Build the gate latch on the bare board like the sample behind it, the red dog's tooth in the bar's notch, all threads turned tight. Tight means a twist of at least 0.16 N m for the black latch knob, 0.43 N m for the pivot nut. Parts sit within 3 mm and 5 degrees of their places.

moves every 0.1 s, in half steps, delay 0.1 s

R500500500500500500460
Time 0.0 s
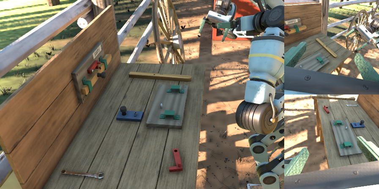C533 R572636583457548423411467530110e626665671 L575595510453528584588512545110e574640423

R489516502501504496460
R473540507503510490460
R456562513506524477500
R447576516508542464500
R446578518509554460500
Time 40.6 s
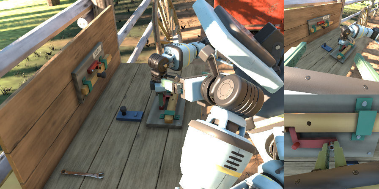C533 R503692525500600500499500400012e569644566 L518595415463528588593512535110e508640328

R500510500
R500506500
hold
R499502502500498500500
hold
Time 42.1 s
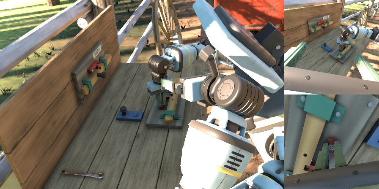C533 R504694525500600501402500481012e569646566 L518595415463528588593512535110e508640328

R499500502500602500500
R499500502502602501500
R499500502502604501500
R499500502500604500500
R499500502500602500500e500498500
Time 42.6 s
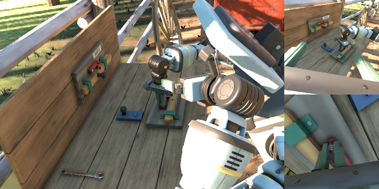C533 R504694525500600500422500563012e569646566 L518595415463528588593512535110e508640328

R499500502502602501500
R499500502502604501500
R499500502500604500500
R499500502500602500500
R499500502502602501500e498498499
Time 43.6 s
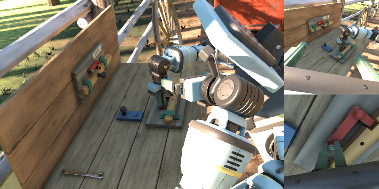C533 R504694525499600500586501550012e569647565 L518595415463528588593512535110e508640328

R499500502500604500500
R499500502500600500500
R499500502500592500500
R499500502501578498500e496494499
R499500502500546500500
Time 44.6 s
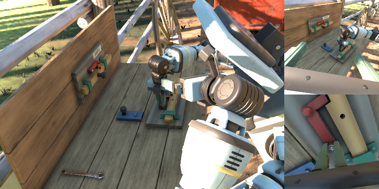C533 R504694525500600500586500450013e569647565 L518595415463528588593512535110e508640328

R500500500500470500500
R500498500500436500500
R500498500500414500500
R498500499500402500500
R501502498500398500500
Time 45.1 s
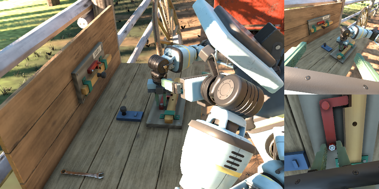C533 R503694526500600500600500497022e569647565 L518595415463528588593512535110e508640328

R501500498500398500500
R500500500500398500500e502492501
R500500500500396500500
R500500500500396500500
R500502500500396500500
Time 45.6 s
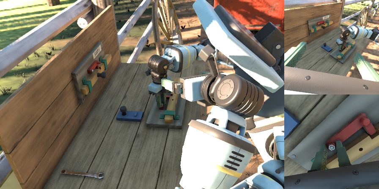C533 R503694525500600501559500581022e569646565 L518595415463528588593512535110e508639328

R500500500500396500500
R500500500500398500500
R500500500500398500500e503494502
R500500500500398500500
R500498500500396500500
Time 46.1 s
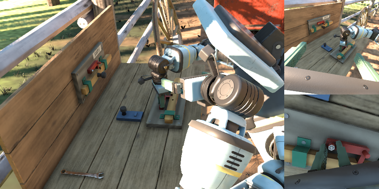C533 R503694525499600501467499594022e569646565 L518595415463528588593512535110e508640328

R500500500498396499500
R500500500498396499500
R500500500500398500500e503494502
R500500500500398500500
R500500500500396500500
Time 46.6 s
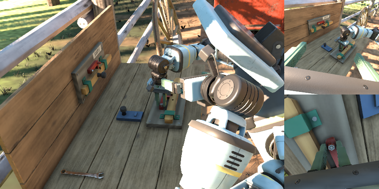C533 R503694525499600501403499526022e569646565 L518595415463528588593512535110e508640328

R500500500500396500500
R500500500500398500500
R500500500500398500500e497492500
R500500500500396500500
R500498500500396500500
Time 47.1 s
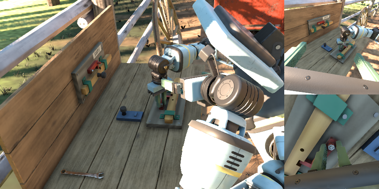C533 R503694525499600501431500427022e569645566 L518595415463529588593512535110e508640328

R500498500500400500500
R500502500500408500500
R500502500500422500478
R500500500500454500500
R500500500500488500500
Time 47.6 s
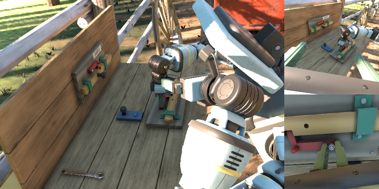C533 R503694525499600500497500400013e569645566 L518595415463528588593512535110e508640329

R500500500500528500500
R500500500500562500500e498494499
R500500500500586500500
R500500500500598500500
R500500500500602500500
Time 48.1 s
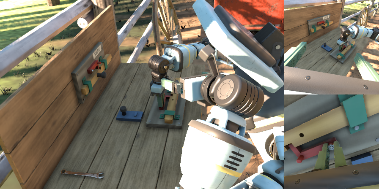C533 R503694525499600501452500412012e569644566 L518595415463528588593512535110e508640328

R500500500500604500500
R500500500500602500500
R500498500500602500500e500496500
R500498500500604500500
R500498500500604500500
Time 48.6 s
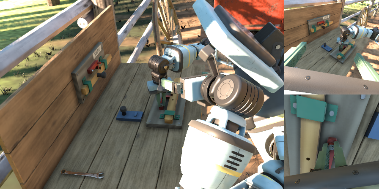C533 R504694525500600501400500500012e569645566 L518595415463528588593512535110e508640328

R498498499500602500500
R498498499500602500500
R498498499499604502500e502498501
R497498500500604503500
R497498500502602501500
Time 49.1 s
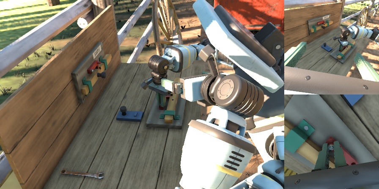C533 R504694525500600500436500577012e569646566 L518595415463528588593512535110e508640328

R497498500500602500500
R497498500500602500500
R497498500502604501500e502496501
R497498500502604501500
R497498500502602501500
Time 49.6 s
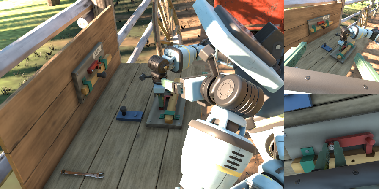C533 R504694525500600500527500596012e569646565 L518595415463528588593512535110e508640328

R497498500502602501500
R499498502502604501500
R499498502502604501500
R499498502500602500500e502498501
R499498502500602500500
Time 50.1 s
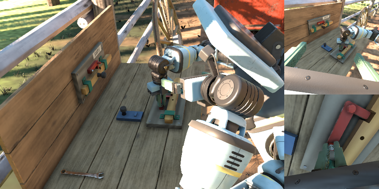C533 R504694525500600500595500532012e569648565 L518595415463528588593512535110e508640328

R499498502502602501500
R499498502502592501500
R499498502500578500500
R499498502500546500500
hold
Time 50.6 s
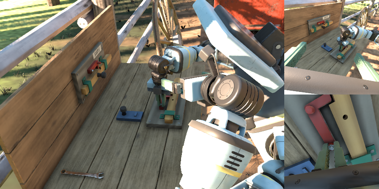C533 R504694525500600500588500453012e569648565 L518595415463528588593512535110e508640328

hold
R499498502500502500510
R499498502500498500500
R500498500500470500500
R500500500500438500500e497490500
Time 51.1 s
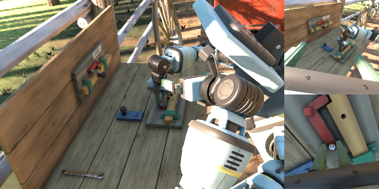C533 R503694525500600500591500458022e569648565 L518595415463528588593512535110e508640328

R500500500500414500500
R502500501502402501500
R500500500500398500500
R500500500500396500500
R500500500500396500500
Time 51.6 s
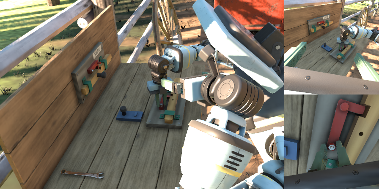C533 R503694525500600500590500544022e569647565 L518595415463528588593512535110e508640328

R500500500500398500500e502492501
R500500500500398500500
R500500500500396500500
R500500500500396500500
R500498500500398500500
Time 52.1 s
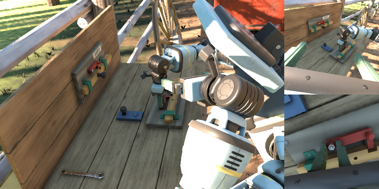C533 R503694525500600500514500599022e569646565 L518595415463528588593512535110e508640328

R500500500500398500500
R500500500500396500500e503496502
R500500500500396500500
R500500500500398500500
R500500500500398500500
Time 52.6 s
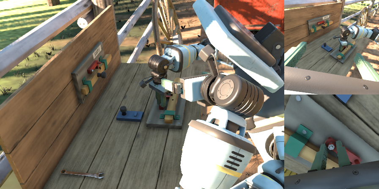C533 R503694525500600501433499574022e569646565 L518595415463528588593512535110e508640328

R500500500500396500500e503494502
R500500500500396500500
R500498500498398499500
R500500500498398499500
R500500500500396500500
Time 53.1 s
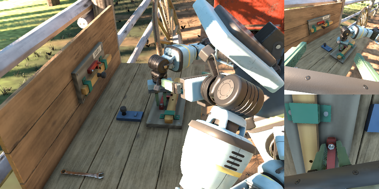C533 R503694525500600500401500487022e569645566 L518595415463528588593512535110e508640328

R500500500500396500500e502494501
R500500500500398500500
R500500500500398500500
R500500500500398500500
R500500500500408500500
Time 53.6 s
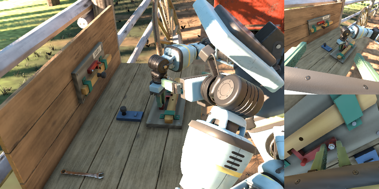C533 R503694525500600500455500411022e569645566 L518595415463528588593512535110e508640328

R500500500500422500478
R500500500500452500500
R500500500500488500500e497490500
R500500500500530500500
R500500500500564500500
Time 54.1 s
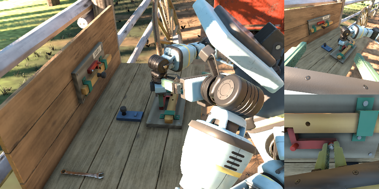C533 R503694525500600500491500400012e569644566 L518595415463529588593512535110e508640328

R500500500500586500500
R500500500500598500500
R500500500500602500500
R500500500500602500500
R500500500500602500500
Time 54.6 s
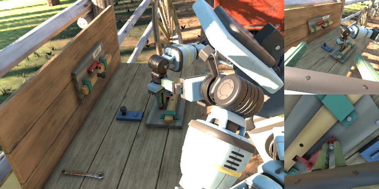C533 R503694525500600500422500437012e569645566 L518595415463528588593512535110e508640329

R500500500500604500500e500496500
R500500500500604500500
R498500499500604500500
R498500499500602500500
R498500499502602501500
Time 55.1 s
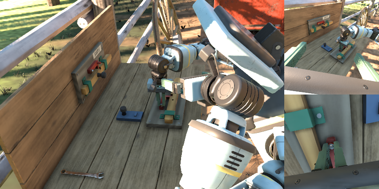C533 R504694525500600500404500529012e569645566 L518595415463528588593512535110e508640328

R498500499502604501500
R498498499500604500500e500498500
R497498500499604502500
R497498500500602500500
R497498500502602501500
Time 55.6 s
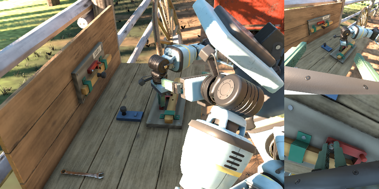C533 R504694525500600500470500595012e569646566 L518595415463528588593512535110e508640328

R497498500502604501500
R497498500500604500500e500498500
R497498500500604500500
R497498500502604501500
R496498502502602501500
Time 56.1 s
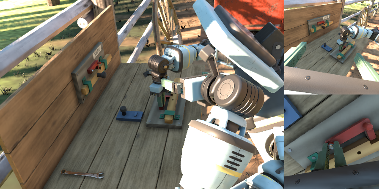C533 R504694525500600500562500579012e569646565 L518595415463528588593512535110e508640328

R496498502502602501500
R498498503502604501500e500498500
R498498503502604501500
R498498503500602500500
R499498502500592500500
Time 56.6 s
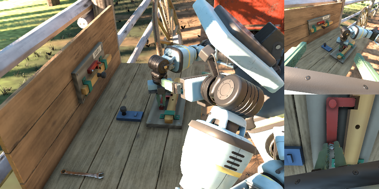C533 R504694525500600500600500494012e569647565 L518595415463528588593512535110e508640328

R499498502502576501500
R499498502502546501500
hold
hold
R500498503500500500500
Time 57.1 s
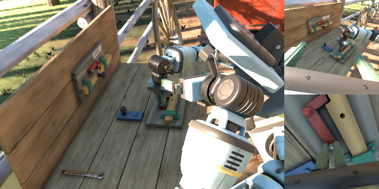C533 R503694525499600500587501450012e569648565 L518595415463528588593512535110e508640328

R500498503500500500510
R500498503500502500500
R499498502500498500500
R500500500500470500500e496490499
R500500500500436500500
R500500500502414501500
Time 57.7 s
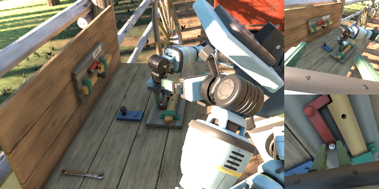C533 R503694525500600500590500457022e569647565 L518595415463528588593512535110e508640328

R500500500500402500500
R500500500500398500500
R500500500500398500500
R500500500500396500500
R500500500500396500500e500492500
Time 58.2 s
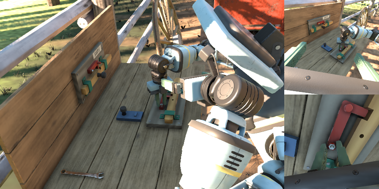C533 R503694525500600500585500552022e569647565 L518595415463528588593512535110e508640328

R500500500500398500500
R500500500500398500500
R500502500500396500500
R500500500500396500500
R500500500500398500500e503496502
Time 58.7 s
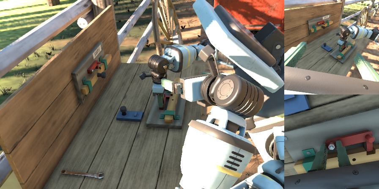C533 R503694525500600500515500599022e569646565 L518595415463528588593512535110e508640328

R500500500500398500500
R500500500500396500500
R500500500500396500500
R500500500499396502500e502494501
R500500500500398500500
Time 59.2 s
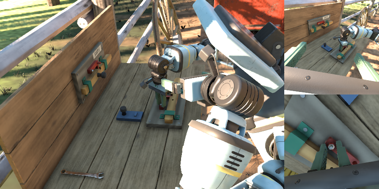C533 R503694525500600501427499568022e569646565 L518595415463528588593512535110e508640328

R500500500500398500500
R500502500498396499500
R500500500500396500500
R500500500500398500500e502494501
R500500500500398500500
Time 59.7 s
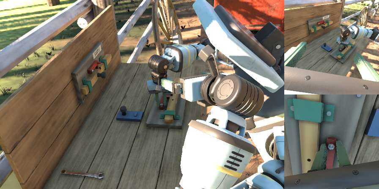C533 R503694525499600500403499477022e569646566 L518595415463528588593512535110e508640328

R500500500500396500500
R500500500500396500500
R500500500500400500500
R500500500500408500500
R500500500500422500478e497490500
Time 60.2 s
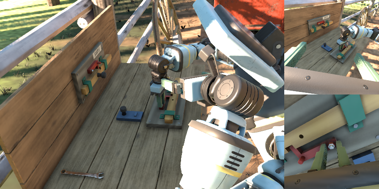C533 R503694525499600500463500407022e569645566 L518595415463528588593512535110e508640328

R500500500500454500500
R500500500500488500500
R500498500500528500500
R500498500500562500500
R500498500500586500500
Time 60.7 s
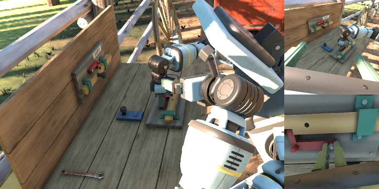C533 R503694525499600500490500400012e569644566 L518595415463528588593512535110e508640328

R500498500500598500500
R500498500500602500500
R500498500500602500500
R500498500500604500500
R500498500500604500500e500496500
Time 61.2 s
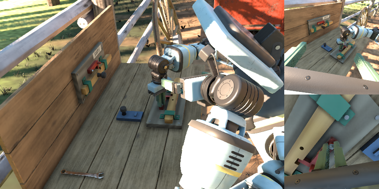C533 R503694525500600500416500445012e569645566 L518595415463528588593512535110e508640328

R500498500500602500500
R498498499500602500500
R498498499500604500500
R498498499500604500500
R498498499502602501500
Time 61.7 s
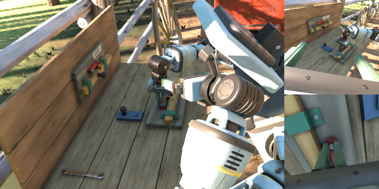C533 R504694525500600500408500538012e569646566 L518595415463528588593512535110e508640328

R498498499502602501500e500496500
R497498500500602500500
R497498500499602502500
R497498500502604501500
R497498500502604501500
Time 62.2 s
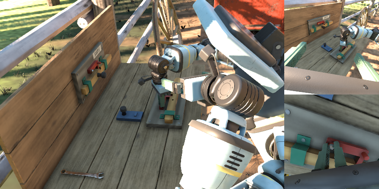C533 R504694525500600500488500599012e569647565 L518595415463528588593512535110e508640328

R497498500502604501500e502498501
R497498500502602501500
R497498500500602500500
R497498500500604500500
R498498503502604501500
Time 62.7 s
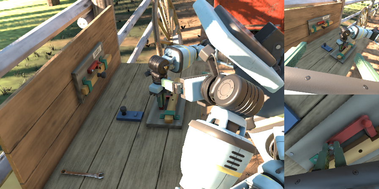C533 R504694525500600500569500573012e569647565 L518595415463528588593512535110e508640328

R498496503502602501500e502498501
R498496503500602500500
R499496502500602500500
R499496502502594501500
R499496502502578501500
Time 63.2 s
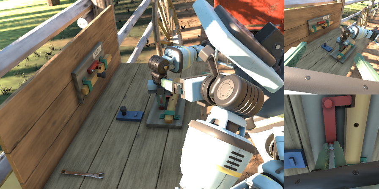C533 R504694525499600500597501476012e569648565 L518595415463528588593512535110e508640328

R499496502500546500500
hold
hold
hold
R499496502500500500510
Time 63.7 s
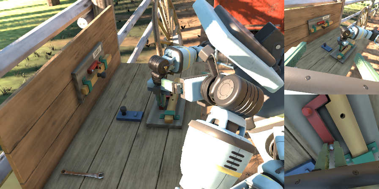C533 R503694525499600500587501450012e569649565 L518595415463528588593512535110e508640328

R499496502500498500500e497488500
R502498501500468500500
R502502501500434500500
R500500500500412500500
R500500500500400500500
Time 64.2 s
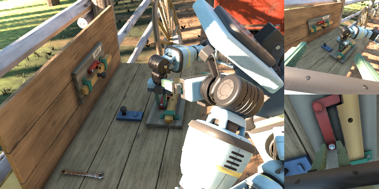C533 R503694525499600500598501480022e569647566 L518595415463528588593512535110e508640328

R500500500500396500500
R500502500500394500500
R500500500502394501500e500492500
R500500500502394501500
R500500500500394500500
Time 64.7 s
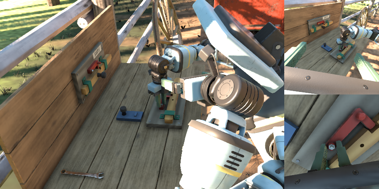C533 R503694525499600501571500571022e569647565 L518595415463528588593512535110e508640328

R500502500500394500500
R500500500500394500500
R500500500500394500500
R500500500500394500500e497490500
R500500500500394500500
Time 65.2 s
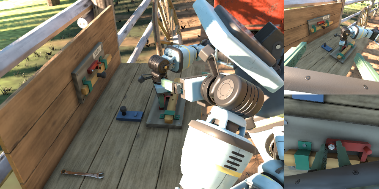C533 R503694525499600501469499595022e569646566 L518595415463528588593512535110e508640328

R500498500500394500500
R500498500500394500500
R500500500500394500500
R500500500500394500500
R500500500500394500500e500494500
